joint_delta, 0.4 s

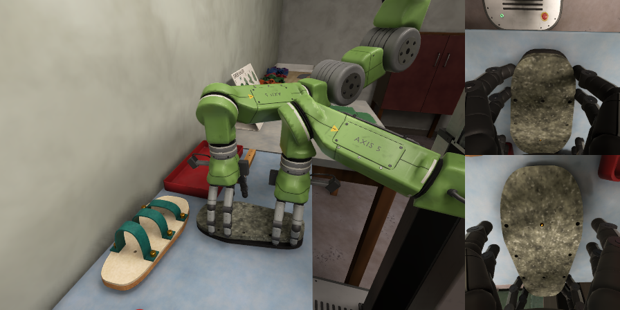R joints -41 4 50 38 144 118 -87, 411 116 829, -11 0 -99, -3 -100 0, 126, tips 18 -73 146, 18 72 147, -18 72 147, -18 -72 147. L joints -22 -40 32 110 46 -129 -22, 273 118 821, -1 0 -100, 1 100 0, 70, tips 19 45 146, 18 -41 147, -18 -50 148, -18 52 147. Torso joints 759. Base. Camera 285 569 1224, 23 -85 -47, -96 -27 2

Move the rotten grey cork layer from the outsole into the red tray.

R498510466498520462519491t500506500i500495500m500495500r500505500 L499499500501500500501485t500474495i502540489m502538495r502457493 B500500500
